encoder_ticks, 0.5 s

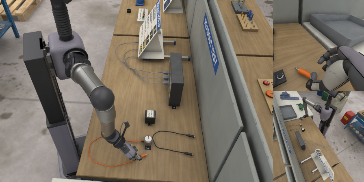R joints 146 70 -49 121 -26 61 37, 267 -459 45, 58 9 -81, 16 -99 0, 13, tips 14 21 90, 14 58 92, 5 37 62, -8 34 56. Torso joints 844. Base. Camera 49 -1067 1135, 22 67 -71, 95 -32 0
3707,2844,1485,3426,1753,2738,2466,13,14,21,90,14,58,92,5,37,62,-8,34,56,844,0,0,2048

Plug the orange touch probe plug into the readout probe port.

3695,2915,1548,3374,1775,2710,2394,14,14,21,90,15,57,91,5,37,62,-8,34,56,844,0,0,2048
